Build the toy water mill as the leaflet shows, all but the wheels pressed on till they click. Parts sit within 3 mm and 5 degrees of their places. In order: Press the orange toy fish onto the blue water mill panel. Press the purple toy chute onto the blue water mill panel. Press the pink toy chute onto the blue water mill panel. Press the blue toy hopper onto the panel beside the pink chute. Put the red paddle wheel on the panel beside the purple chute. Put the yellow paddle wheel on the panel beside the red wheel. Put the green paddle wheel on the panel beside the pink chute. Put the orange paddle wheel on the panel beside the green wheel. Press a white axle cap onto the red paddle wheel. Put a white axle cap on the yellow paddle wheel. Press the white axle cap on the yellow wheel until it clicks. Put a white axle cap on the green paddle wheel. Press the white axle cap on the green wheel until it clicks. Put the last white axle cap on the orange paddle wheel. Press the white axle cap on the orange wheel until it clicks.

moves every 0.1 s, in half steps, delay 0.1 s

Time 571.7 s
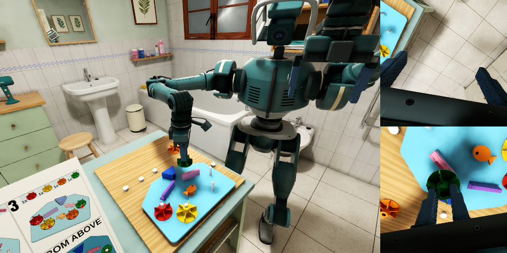C528 R492603379500600500492500400020e459555447 L573537348499600499590500457110e646496363

R597508496
R577514496
R547520497
R520522498
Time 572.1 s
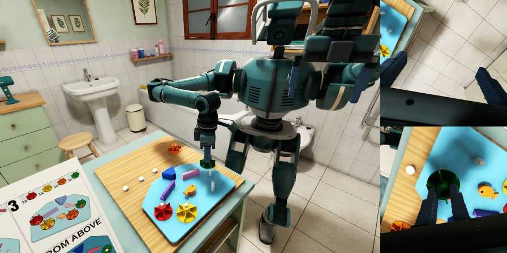C528 R512605378500600500492500400020e463555435 L573537348499600499590500457110e646496363

R504514500500500500500
R500506500
hold
R500500500
hold
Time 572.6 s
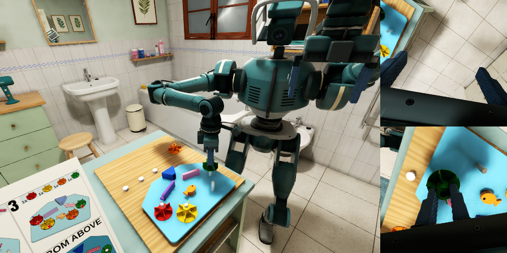C528 R513608378500600500492500400020e463557434 L573537348499600499590500457110e646496363

R500500500
R502502500
R502506500
R500512500
R500516500
R500516500
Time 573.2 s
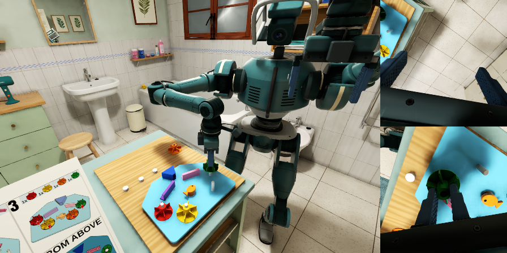C528 R513609378500600500492500400020e463557434 L573537348499600499590500457110e646496362

R500512500
hold
R500500500
hold
R500502500
R500516500
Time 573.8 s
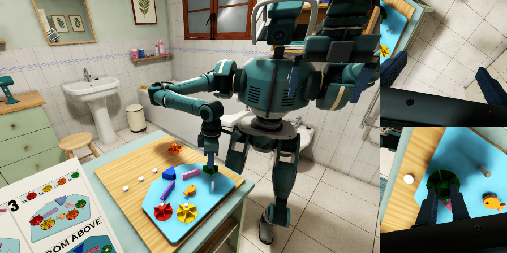C528 R513611378500600500492500400020e463558434 L573537348499600499590500457110e646496362

R500530500
R500534500
R500528500
R500516500
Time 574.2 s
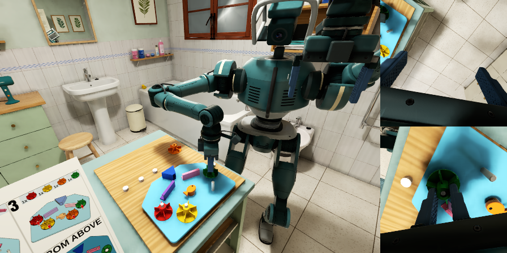C528 R513616378500600500492500400020e464561434 L573537348499600499590500457110e646496362

R500506500500500500517
R500502500
hold
hold
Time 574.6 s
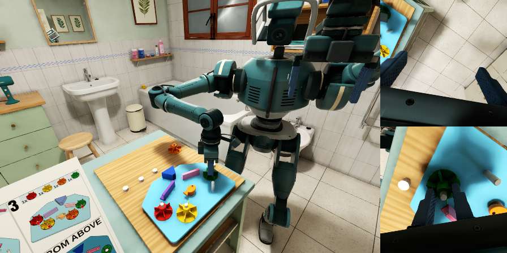C528 R513619378500600500492500400032e464562434 L573537348499600499590500457110e646496362

R500496500
R500476500
R495454506
R473452533
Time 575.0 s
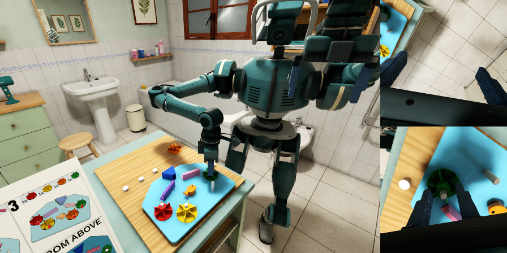C528 R513617378500600500492500400037e464561434 L573537348499600499590500457110e646496362

R449464567
R433482588
R424494597
R421500603502500498500
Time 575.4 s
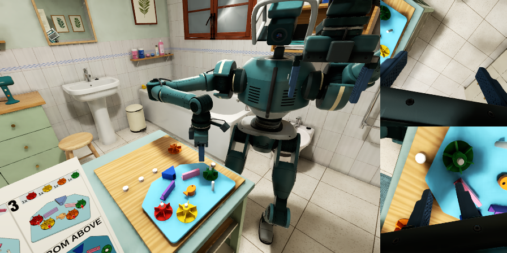C528 R504609390500600499492499400037e458557450 L573537348499600499590500457110e646496362

R421502603
R422506601
R424510597500500500500
R435518584
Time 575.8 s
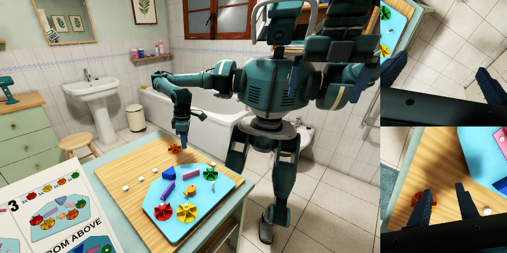C528 R486609412500600500492500400037e459555482 L573537348499600499590500457110e646496362

R447528567
R468534539
R486532517
R495520506
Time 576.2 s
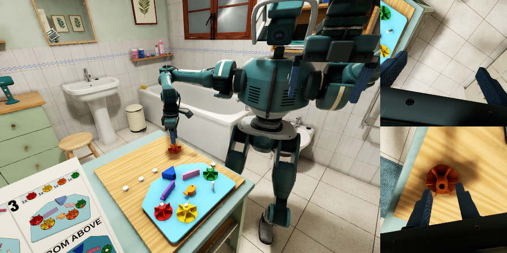C528 R475614426500600500492500400037e466552500 L573537348499600499590500457110e646496362

hold
hold
hold
R502512498
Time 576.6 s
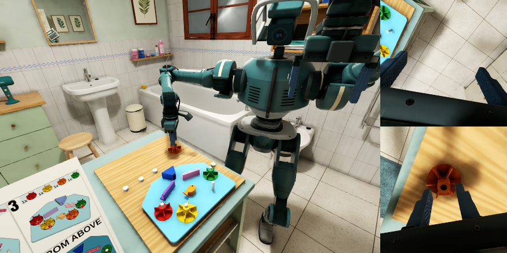C528 R474617427500600500492500400037e467552501 L573537348499600499590500457110e646496362

R502524498500502500500
R500528500
R500520500500500500463
R500512500
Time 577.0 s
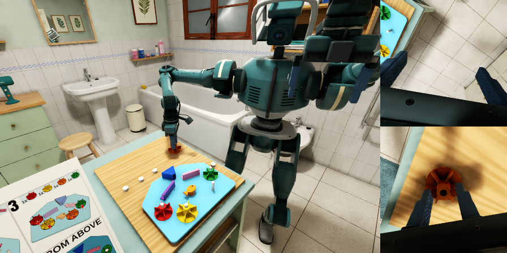C528 R474622427500600500491500400037e466552500 L573537348499600499590500457110e646496363

R500506500
hold
hold
hold
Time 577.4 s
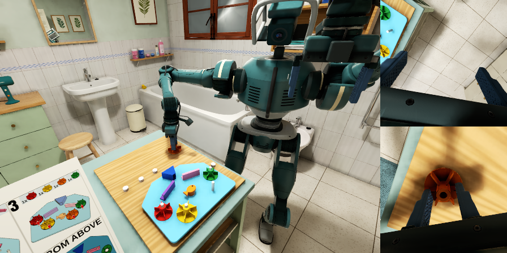C528 R474623427500600500492500400034e466552500 L573537348499600499590500457110e646496363

hold
hold
hold
R502478498
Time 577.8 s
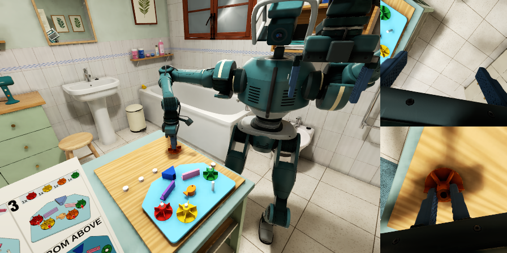C528 R474623427500600500492500400021e466552500 L573537348499600499590500457110e646496363

R505456494
R514438477
R525430454
R539438430
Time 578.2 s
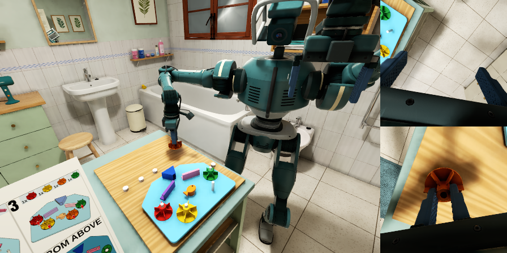C528 R477612423500600500491500400021e465552499 L573537348499600499590500457110e646496363

R549456412e461508390 Le502500500
R556472403e469504372
R556482399e479500367
R559492397e491502368
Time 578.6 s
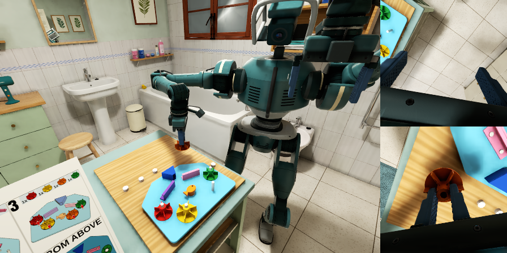C528 R488604404500600500491500400021e458554476 L573537348499600499590500457110e646496363

R557496397
R557498397500500502500
R558500399
R558502401
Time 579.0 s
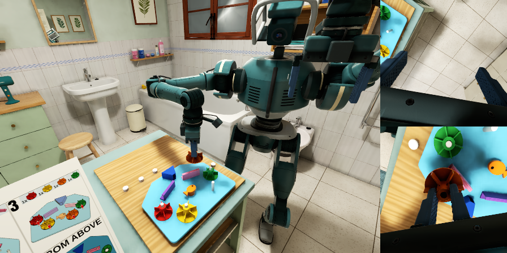C528 R500603382500600501491501400021e459554447 L573537348499600499590500457110e646496363

R554502405
R547506416
R537512433
R522520460
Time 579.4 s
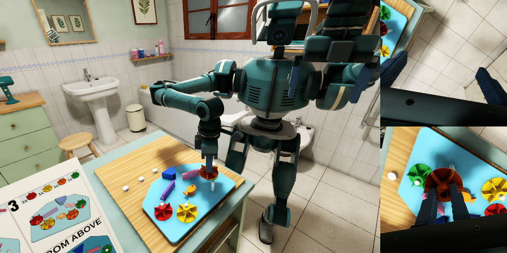C528 R512604363500600501491501400021e468555425 L573537348499600499590500457110e646496363

R508524483
R500516496498500500500
R500506500
hold
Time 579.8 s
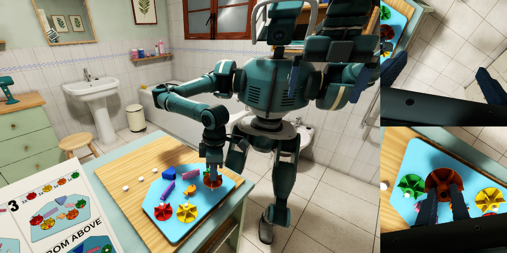C528 R514608359500600500491500400021e471557420 L573537348499600499590500457110e646496363

hold
R500502500
R502504502
R502506502
R500510500
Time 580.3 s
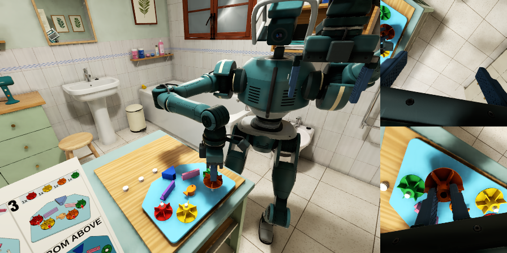C528 R514608359500600500491500400021e471557420 L573537348499600499590500457110e646496362

R500516500
R500518500
R500512500
hold
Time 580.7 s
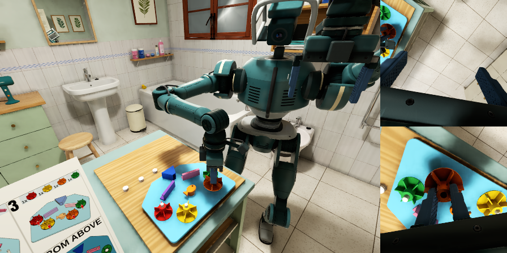C528 R514612359500600500491500400021e471559420 L573537348499600499590500457110e646496362

hold
hold
R500516500
R500532500e502506498
R500534500
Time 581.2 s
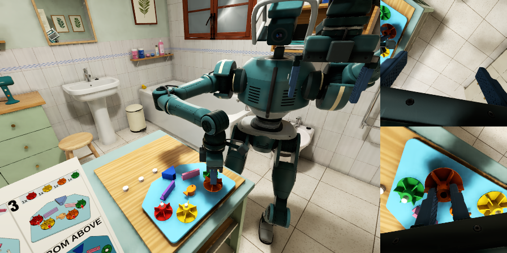C528 R514613359500600500491500400021e471559421 L573537348499600499590500457110e646496362

R500526500
R500518500
R500508500500500500516
hold
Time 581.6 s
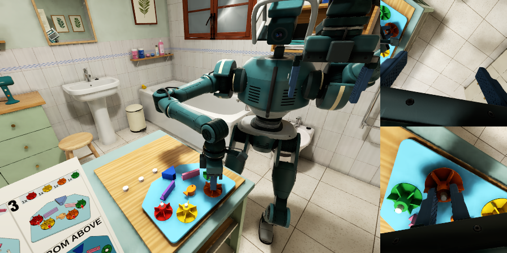C528 R514619359500600500491500400021e471561421 L573537348499600499590500457110e646496362

hold
hold
R498498500
R492484501
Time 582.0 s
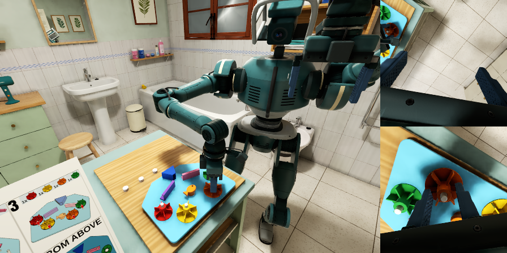C528 R514619360500600500491500400037e471561421 L573537348499600499590500457110e646496362

R479468506
R448468515500502500500
R417478522500504500500
R399490528500504500500
